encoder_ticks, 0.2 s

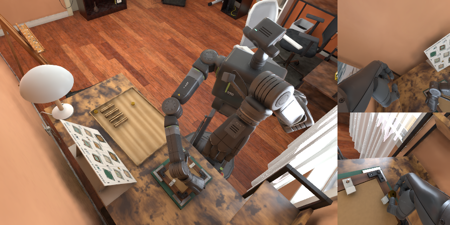R joints 68 7 -82 51 105 -66 -75, 501 44 56, 0 1 -100, -30 95 1, 9, tips 18 29 106, 18 63 108, 7 43 69, -10 41 62, -21 40 56. L joints 121 -1 -56 33 65 -98 18, 581 35 621, 0 0 -100, -97 25 0, 6, tips 17 -32 106, 18 -62 108, 6 -43 74, -10 -41 66, -22 -39 59. Torso joints 321. Base. Camera 893 35 1145, -53 -27 -81, -56 82 8
2822,2130,1117,2625,3248,1302,1196,9,18,29,106,18,63,108,7,43,69,-10,41,62,-21,40,56,3426,2040,1414,2427,2784,930,2253,6,17,-32,106,18,-62,108,6,-43,74,-10,-41,66,-22,-39,59,321,0,0,2048

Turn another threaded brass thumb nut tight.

2818,2207,1078,2784,3152,1462,1493,0,18,35,104,19,56,105,7,44,68,-10,42,60,-21,40,55,3428,2038,1414,2422,2784,930,2251,6,17,-32,107,17,-62,108,6,-43,74,-10,-41,66,-21,-39,59,320,0,0,2048
